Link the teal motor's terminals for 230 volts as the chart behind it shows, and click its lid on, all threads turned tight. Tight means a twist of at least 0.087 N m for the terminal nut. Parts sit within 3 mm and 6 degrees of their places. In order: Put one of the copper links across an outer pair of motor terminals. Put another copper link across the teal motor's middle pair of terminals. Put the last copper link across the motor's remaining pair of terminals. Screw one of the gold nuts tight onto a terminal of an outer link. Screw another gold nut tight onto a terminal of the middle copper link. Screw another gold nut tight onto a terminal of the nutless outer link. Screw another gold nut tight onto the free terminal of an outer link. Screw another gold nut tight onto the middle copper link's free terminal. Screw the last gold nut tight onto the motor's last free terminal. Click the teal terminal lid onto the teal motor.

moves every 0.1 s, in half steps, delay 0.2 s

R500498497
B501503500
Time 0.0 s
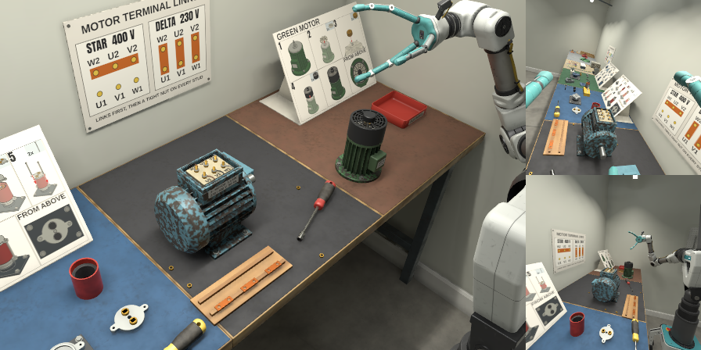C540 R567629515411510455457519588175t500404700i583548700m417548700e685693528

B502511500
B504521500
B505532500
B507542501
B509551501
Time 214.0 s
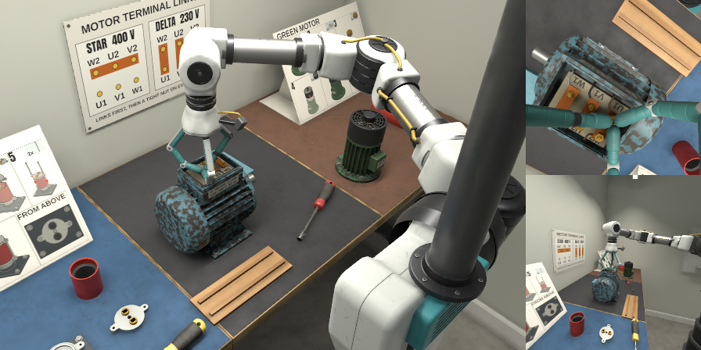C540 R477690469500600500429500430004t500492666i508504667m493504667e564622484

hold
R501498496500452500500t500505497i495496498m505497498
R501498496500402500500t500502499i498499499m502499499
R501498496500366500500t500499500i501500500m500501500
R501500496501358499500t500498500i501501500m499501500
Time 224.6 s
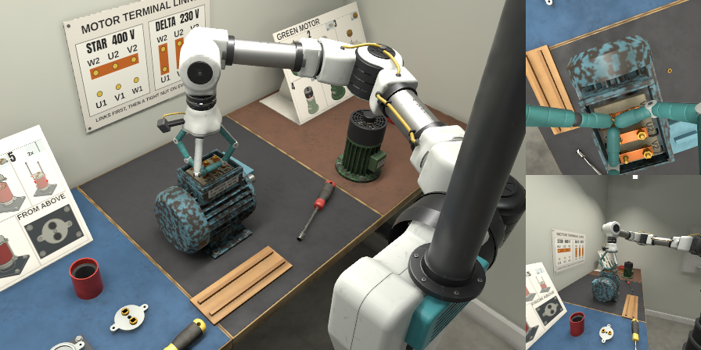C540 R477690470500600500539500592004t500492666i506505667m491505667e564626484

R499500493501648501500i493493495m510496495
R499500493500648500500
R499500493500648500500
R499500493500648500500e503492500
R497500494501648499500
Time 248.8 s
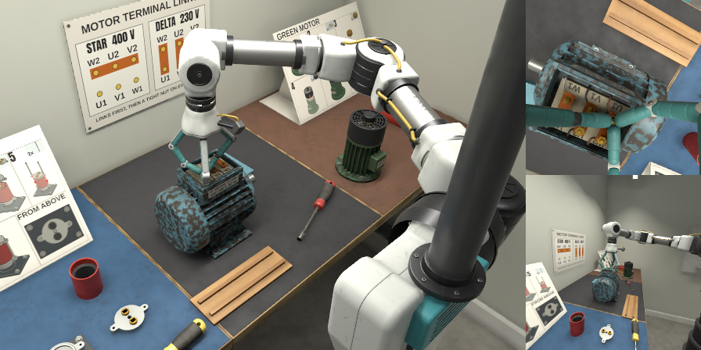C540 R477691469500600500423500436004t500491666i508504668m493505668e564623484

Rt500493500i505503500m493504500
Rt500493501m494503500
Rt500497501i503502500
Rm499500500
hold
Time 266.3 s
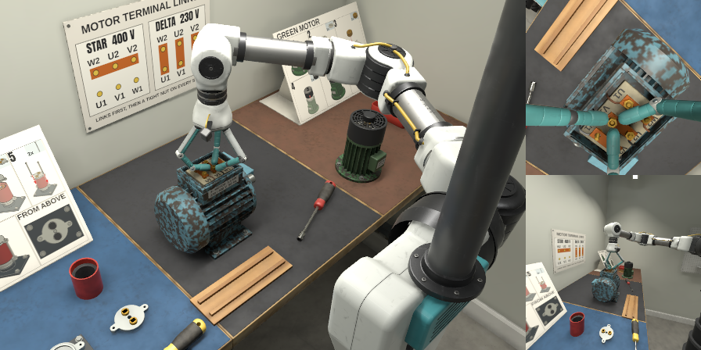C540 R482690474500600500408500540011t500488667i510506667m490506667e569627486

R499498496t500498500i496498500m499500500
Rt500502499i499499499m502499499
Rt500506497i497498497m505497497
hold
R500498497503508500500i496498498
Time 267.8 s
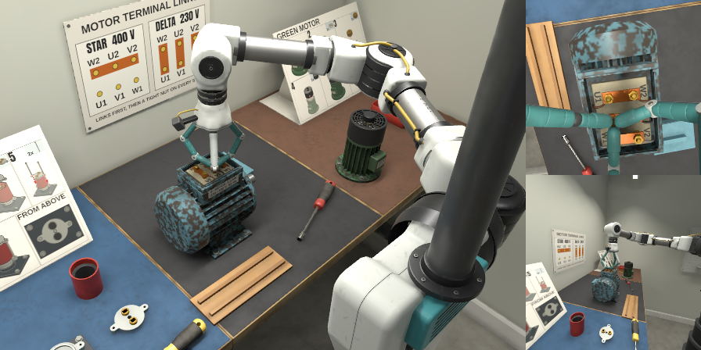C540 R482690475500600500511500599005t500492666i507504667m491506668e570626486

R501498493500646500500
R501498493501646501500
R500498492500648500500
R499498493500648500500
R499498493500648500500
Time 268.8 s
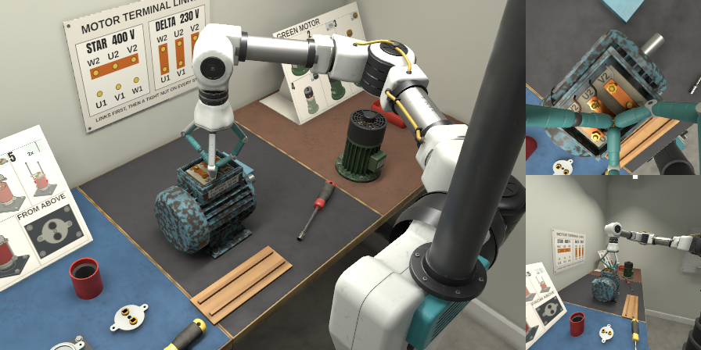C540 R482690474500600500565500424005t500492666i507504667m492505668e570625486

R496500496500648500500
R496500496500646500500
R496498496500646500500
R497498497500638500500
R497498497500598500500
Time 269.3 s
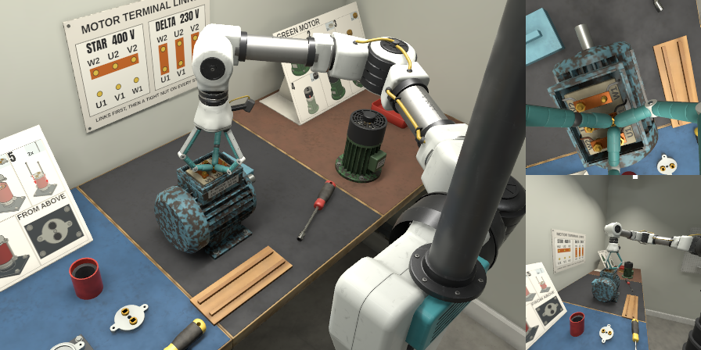C540 R482690474499600500471500404005t500492666i507504667m492505668e570624486

R497498497500552500500
hold
hold
hold
R499498499500450500500t500504498i494497497m507496496
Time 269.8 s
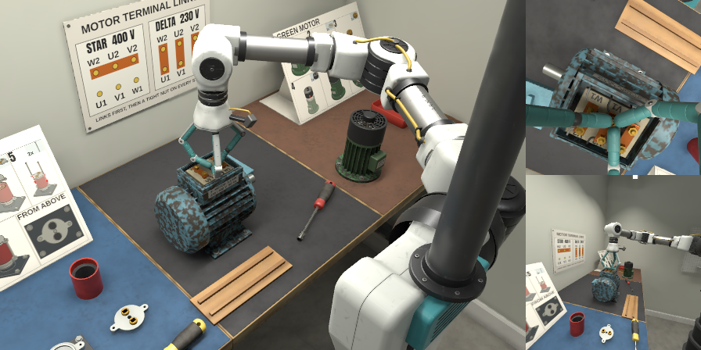C540 R482690474500600500425500434005t500492666i507504667m492505668e570623486

R500498497500402500500t500502499i498499499m502498499e500500500
R500498497501366499500t500499500i501500500m500501500
R500498497501356499500t500498500i502500500m498502500
R500500497501354499500t500497500i502501500m497502500
R500498497500354500500t500497500i502501500m497502500
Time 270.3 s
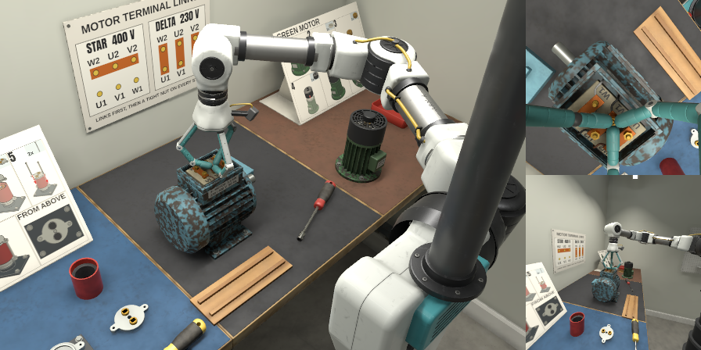C540 R482690474500600500482500402006t500491666i508505667m492505668e570623485

R500498497500354500500i503501500m497501500
R501496496500354500500i502501500m498501500
R500498497500354500500t500499501i502501500
R501498499500354500500
R501498499500354500500t500499501e504500501
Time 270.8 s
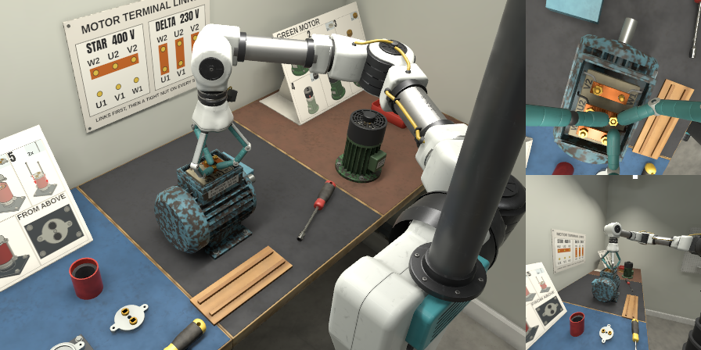C540 R482690474500600500573500431013t500488666i511506667m488507668e570625486

R501498499500354500500
R500496497500354500500
R500496497500354500500
R500498497501354501500
R500498497501354501500
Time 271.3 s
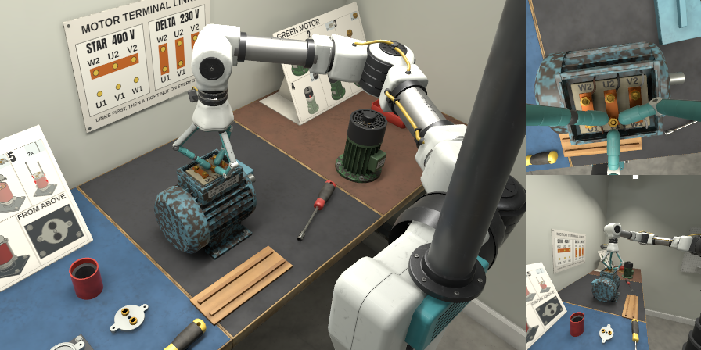C540 R482690474500600500590500544015t500487667i512507667m488507668e570625486

R500498497500354500500
R499498499501354499500
R497498497501354499500
R497498497500354500500e500500500
R499496496500354500500
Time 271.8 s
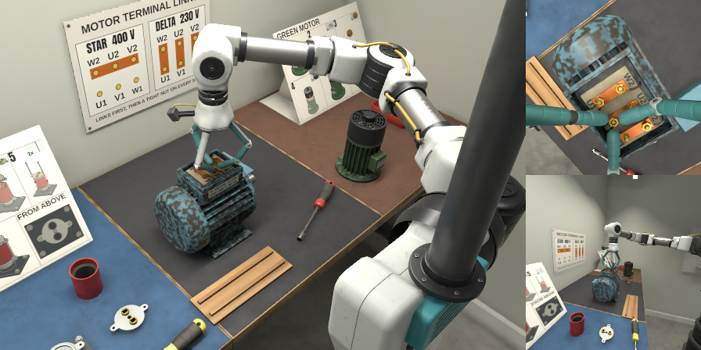C540 R482690475500600500513500599015t500487667i512507667m488507668e570627486

R500496497500356500500
R500498497500356500500
R500500497500362500500t500503500i497499500m502498500
R499500496500396500500t500505500i496498500m504497500
R499498496500438500500t500505500i496498500m504497500
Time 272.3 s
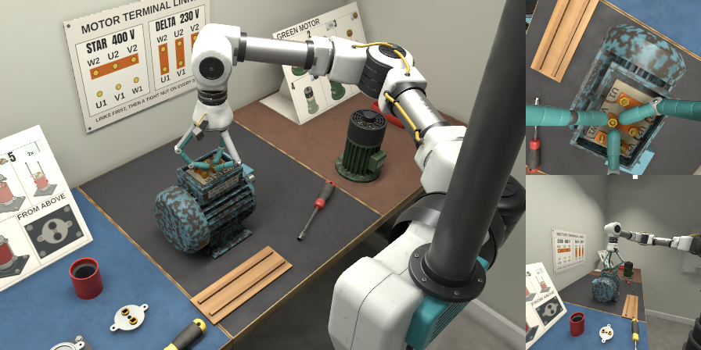C540 R482690474500600500418500557014t500487667i512507667m488507668e570627486

Rt500499500i496497500m505498500
Ri496498500m501500500
R500500497501498499500t500501499i499500499m501500499
Rt500505498i496499497m504498497
Rt500506498i496498497m506497497
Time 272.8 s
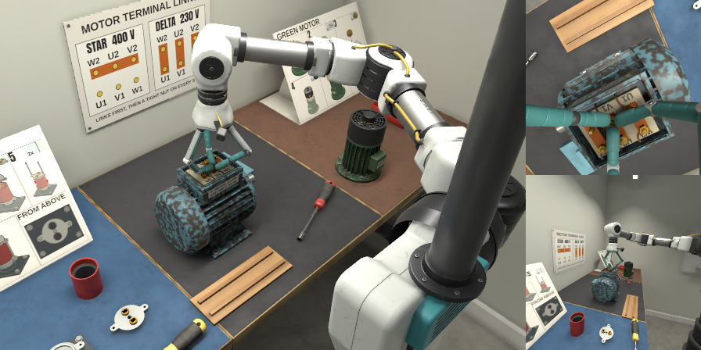C540 R481690474500600500403500523006t500489667i507504668m491505668e569627486

R500498497500508500500
R500498497500550500500t500504498i495497497m506496496
R500498497500596500500i494496497m507495496
R500498497500630500500t500505497i493496496m508495495e503494500
R501498499501642501500t500506497
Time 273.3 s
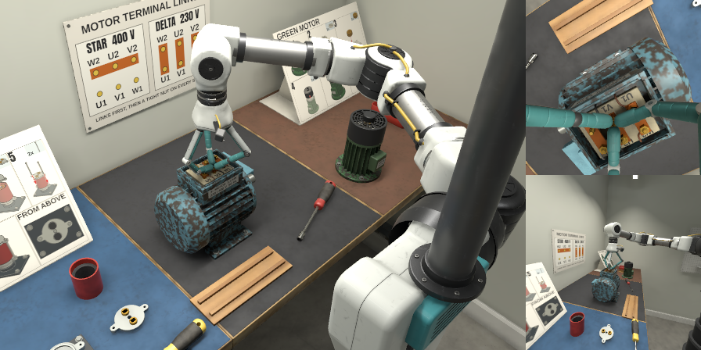C540 R482690474500600500407500538005t500492666i507504667m492505668e569627486

R501498499501646501500i492495495m509495494
R503498497501648501500m510495494
R501498496500648500500i493494495
R501498496500648500500
R501498496500648500500
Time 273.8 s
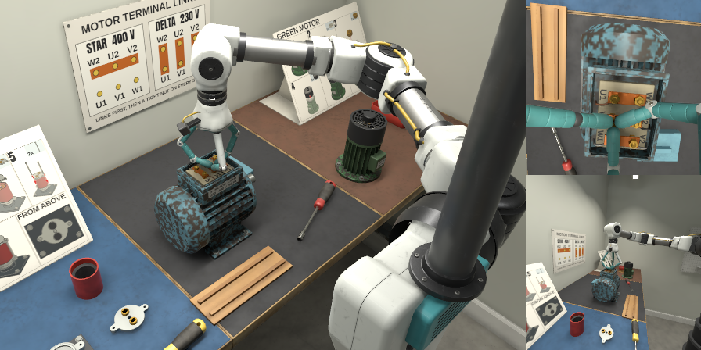C540 R482690475500600500500500600004t500493666i507505667m492505667e570626486

R500498494501648501500e507496501
R500498494501646501500
R500498494501646501500
R500498494500646500500
R500500494500648500500
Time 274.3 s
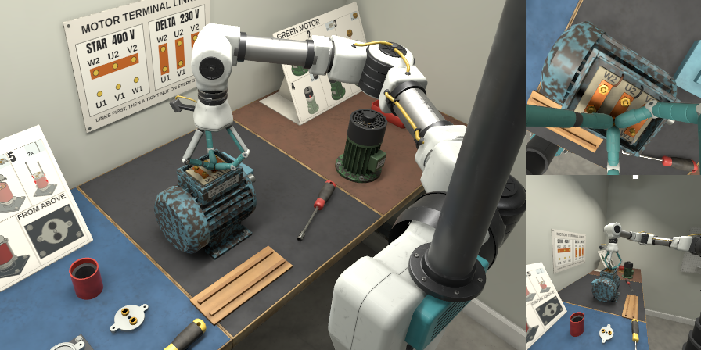C540 R482690475500600500584500554004t500493666i507505667m492505667e570626486

R499500493500648500500
R499500493500648500500e503494500
R497498494500646500500
R497498494500646500500i493493495m509497495
R497498494500648500500
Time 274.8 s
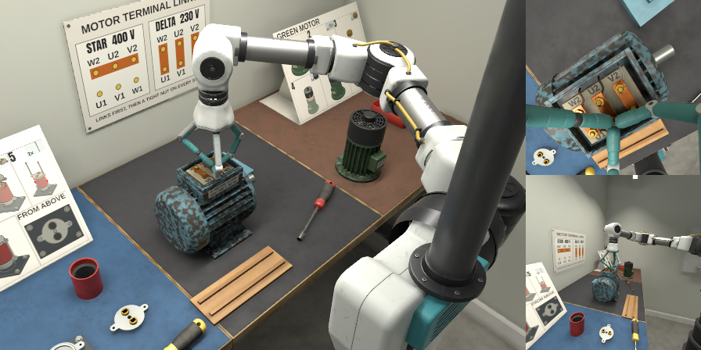C540 R482690474500600500586500449004t500493666i507505667m492504667e570625486

R497500494500648500500
R496500496500648500500
R496500496501646499500
R497500497501646499500e499490499
R497498497500638500500
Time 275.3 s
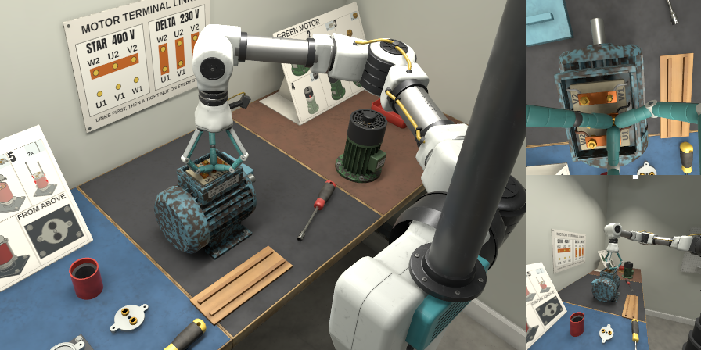C540 R482691474500600500492500400004t500492666i507505667m492504667e570624486

R497498497500598500500
R497498497500552500500
hold
hold
hold
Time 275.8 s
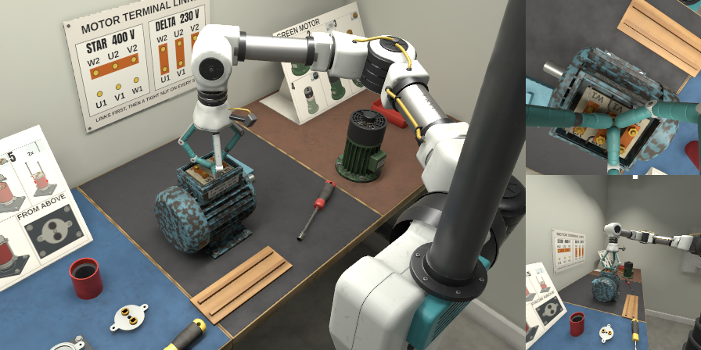C540 R482691474500600500426500433004t500492666i507505667m492504667e570623485

R499498496500450500500t500504498i494494496m507498497
R499496496500402500500t500502499i498498499m502499499
R500496497500366500500t500499500i500501500m499500500
R500496497500356500500t500499500i501501500m498501500
R500498497500352500500t500498500i502501500
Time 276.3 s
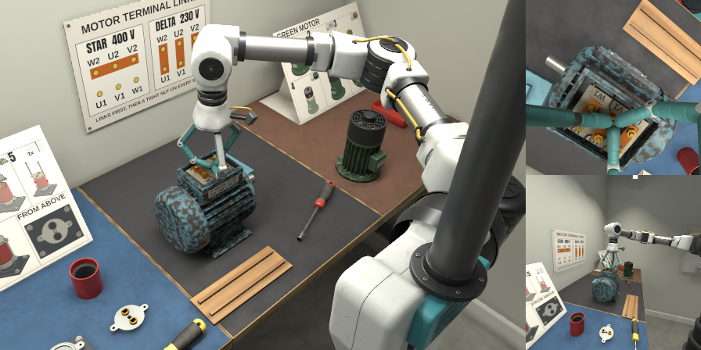C540 R482690474500600500461500408004t500492666i507504667m493504667e570623485

R500498497501354499500t500497500i503501500m497502500
R500498497501354501500
R500496497501354501500t500498500i502501500m498501500
R503498497500354500500t500498501e504502501
R503498497501354499500
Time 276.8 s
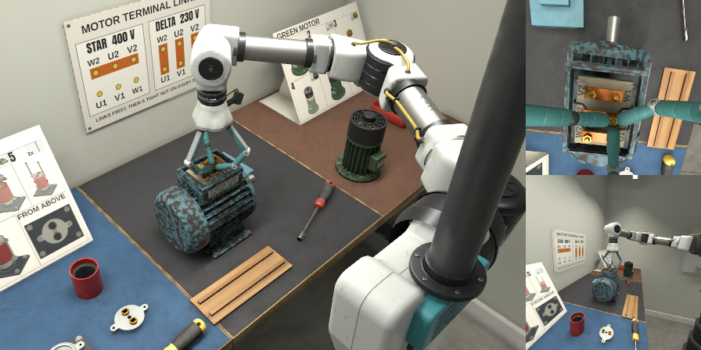C540 R482690474500600500556500417011t500488666i510506668m489506667e570625486

R501498499501354499500i501500500
R500496497500354500500
R500498497500354500500
R500498497500354500500
R500498497500354500500
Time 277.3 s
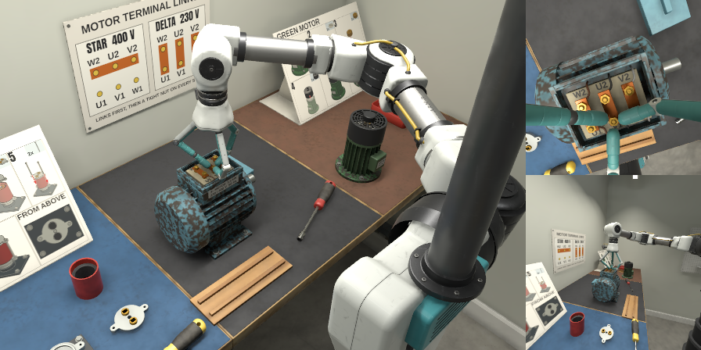C540 R482690474500600500599500512014t500487667i512507668m489506667e570626486

R499498499500354500500
R499498499500354500500e500500500
R499498499500354500500
R500496497500354500500
R500498497500356500500
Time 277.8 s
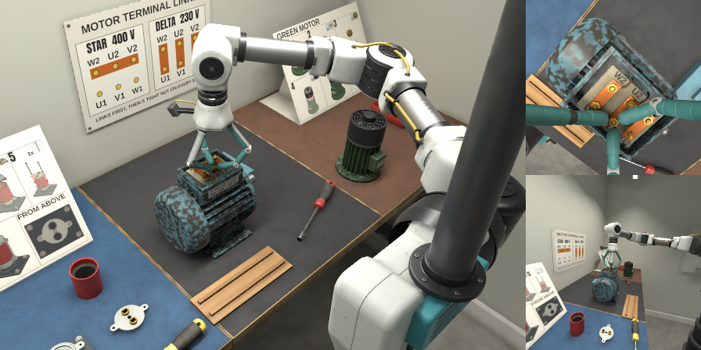C540 R482690474500600500534500594014t500487667i512507668m489506667e570626486

R500498497500356500500
R497498497500354500500
R499498496500354500500
R499500496500360500500t500502500i497499500m502499500
R500500497500398500500t500505500i495498500m504498500
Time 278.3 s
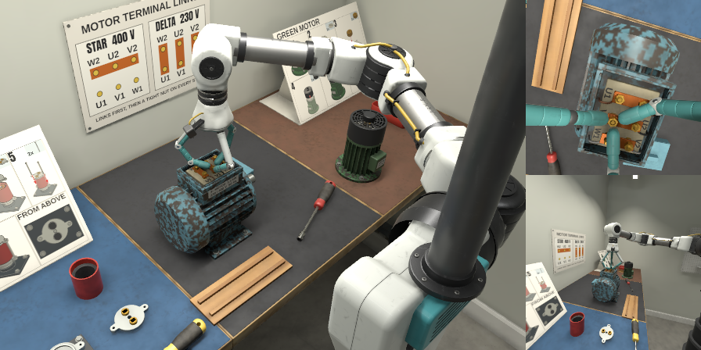C540 R482690474500600500432500573014t500487667i512507668m489506667e569627486

R500500497500440500500i495498500m504498500
R500498497500474500500t500501500i496497500m504498500
Ri500499500m501500500
Rt500503498i497497497m504498497
Rt500505498i495497497m505497497
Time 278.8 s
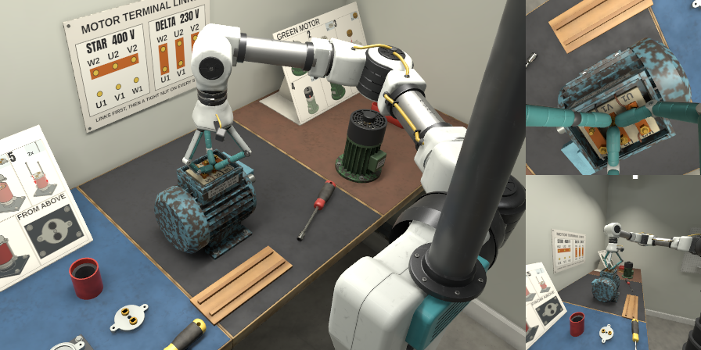C540 R482690474500600500403500523006t500490667i507505668m492505668e569628486

Rt500504498i495497497m505497497
R500498497503508500500t500504498i494497496m505497496
R500500497503548500500i494496496m506496496e500494500
R500500497500596500500t500505497i493495495m507496495
R500498497500630500500
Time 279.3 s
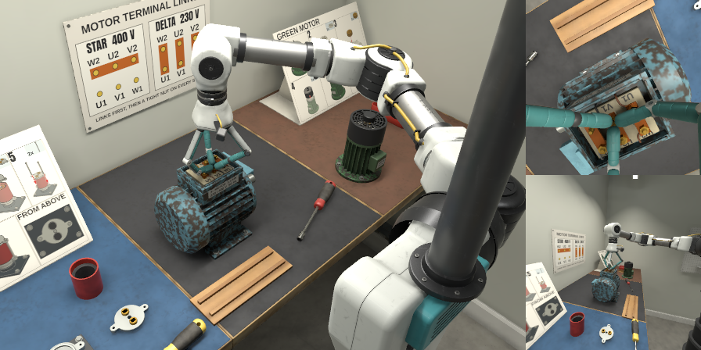C540 R482691474500600500403500526005t500492666i507505667m492505668e569628486

R500498497499642501500t500506497i492494495m509495495
R501498496501646501500
R501498496501646501500
R501498496500646500500e503492500
R501498496500646500500
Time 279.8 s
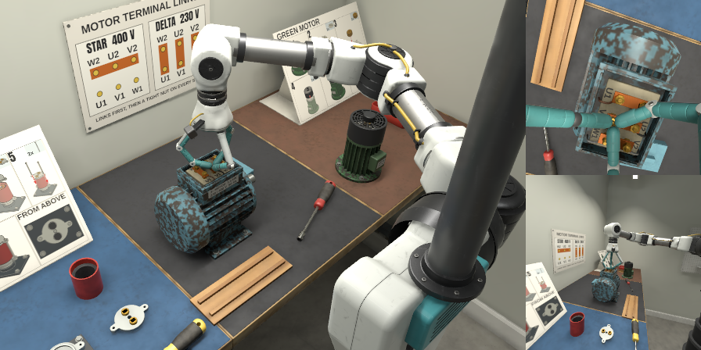C540 R482691475500600500467500594005t500492666i507505667m492505667e570627486

R500498494500646500500
R500498494501646501500
R500498494501644501500
R500498494501644501500
R499498493500646500500
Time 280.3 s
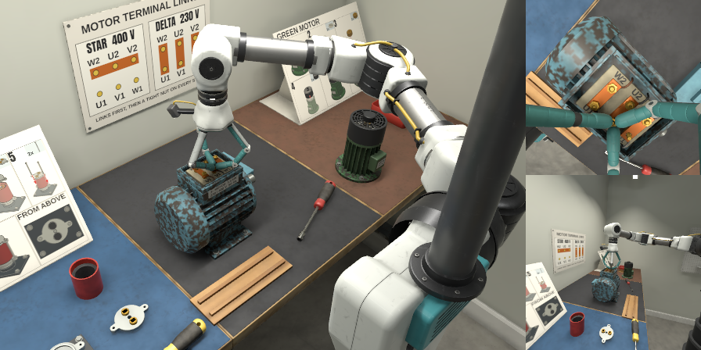C540 R482691475500600500576500565005t500492666i507505667m492505667e570626486

R499498493500646500500
R499498493500646500500e500496500
R497498494500646500500
R497498494500646500500
R497498494500646500500
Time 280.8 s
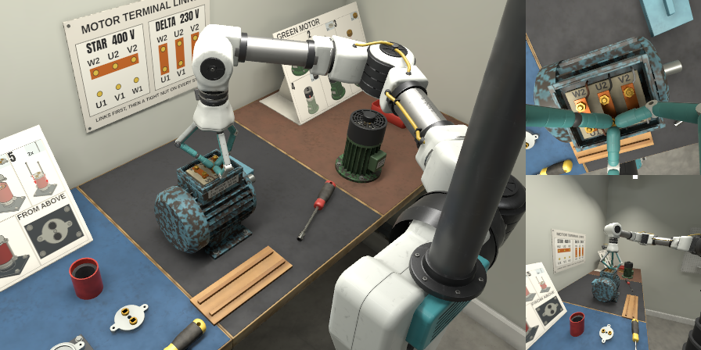C540 R482691474500600500596500472005t500492666i507505667m492505667e570625486

R497498494500646500500
R496498496500644500500
R496498496500644500500e503492500
R496498496500646500500
R497498497500646500500
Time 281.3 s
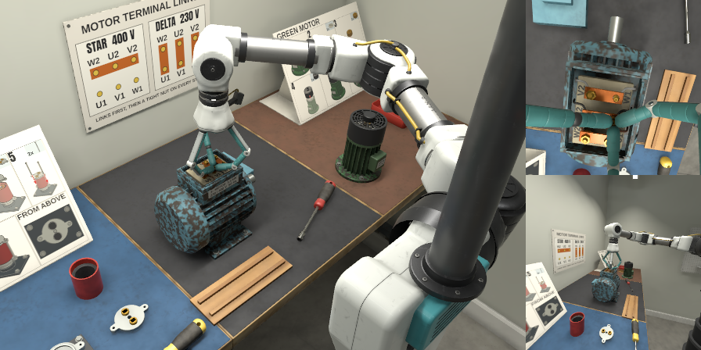C540 R482691474500600500519500402005t500492666i507505667m492505667e570625486

R497498497500646500500m509496494
R497498497500646500500
R497498497500638500500
R499498499500596500500
R500498497500550500500
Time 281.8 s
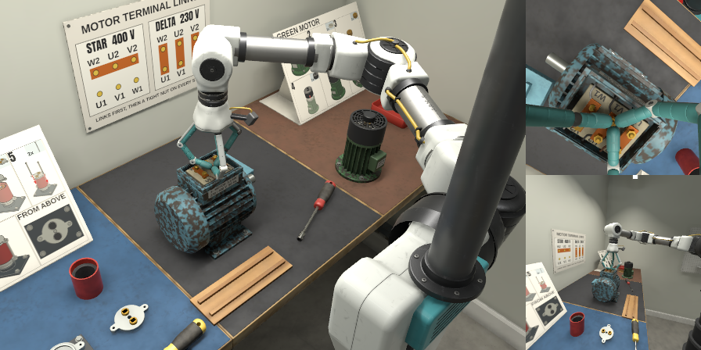C540 R482691474499600500421500438005t500492666i507505667m492505667e570623486

hold
hold
hold
Rt500504498i494495496m507497496
Rt500501500i498498499m503499499
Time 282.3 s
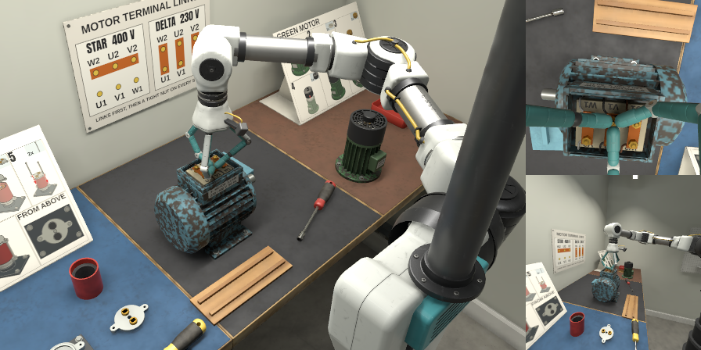C540 R482691474500600500406500466005t500491666i507505667m492505668e570623486

Rt500499500i501500500m499500500
Rt500498500i501501500m499501500
Rt500497500i502501500m498501500
Rt500497500i503502500m497502500
Rt500497500i504502500m496502500
hold
Ri502501500m498501500
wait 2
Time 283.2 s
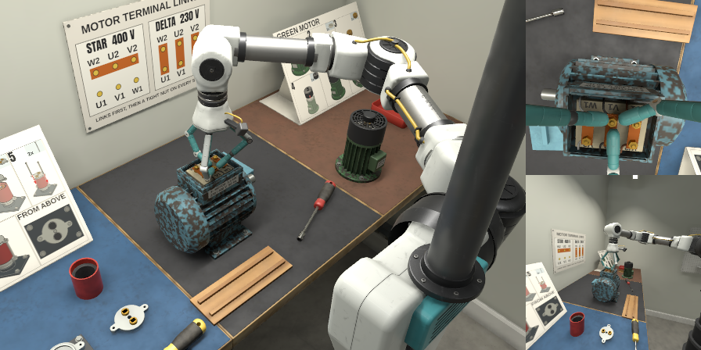C540 R482691474500600500406500466015t500487666i512508668m488507667e570623486

hold
R499496496500454500500t500500501i500499500m500500501
R499494496500408500500
R500494497500374500500e500500500
R500496497501364499500m501500500
R501498496501362499500
R501498496501362499500
